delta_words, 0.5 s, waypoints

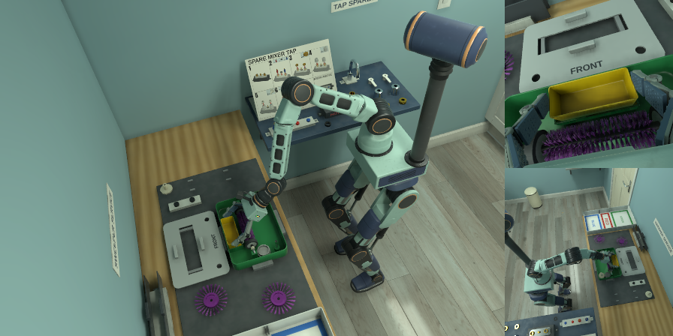R -234 1421 945, -70 68 -20, -28 0 96, 128. Base. Camera 1490, -8 74 66, 99 10 0

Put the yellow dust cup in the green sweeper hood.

R down 9 close 1 B500500500
